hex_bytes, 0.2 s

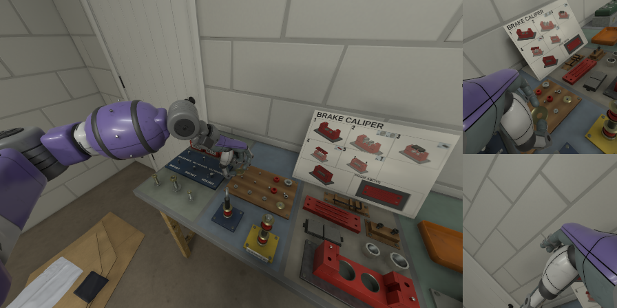R 345 55 216, -75 9 65, 63 -21 75, 96, tips 15 -12 123, 21 106 124, 4 106 125, -13 107 122. L 25 334 323, 19 96 -21, -79 3 -61, 14, tips 18 -26 107, 17 -66 108, 6 -45 63, -10 -43 57. Base. Camera 523, 0 63 78, 100 0 0

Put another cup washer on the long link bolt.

8008008008008008000008008008008008008008008008008008008007589958208587AC66BFFF800800800800800800800800800800800800800800800
